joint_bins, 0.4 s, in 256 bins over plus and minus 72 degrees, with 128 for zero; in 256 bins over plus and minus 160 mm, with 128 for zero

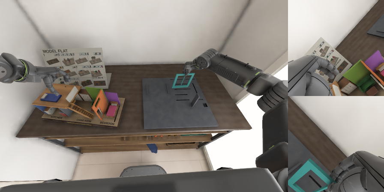R joints 76 51 -83 78 65 -50 30, 652 -307 183, 1 0 -100, 100 7 1, 1, tips 13 34 104, 20 47 105, 5 47 105, -8 35 48, -18 34 44. L joints 108 86 -95 129 78 -69 36, 441 311 329, 0 0 -100, -99 17 0, 60, tips 13 -3 105, 20 -75 105, 5 -75 105, -8 -33 56, -18 -33 50. Torso joints 761. Base. Camera 128 -4 644, 61 -3 -79, -6 -100 0

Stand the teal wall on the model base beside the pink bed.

126 125 128 148 126 127 125 0 128 128 128 128 128 128 128 128 128 128 129 127 128 129 127 128 128 128 128 128 128 128 190 128 128 128 128 128 128 128 128 128 128 128 128 128 128 128 128 128 128 128
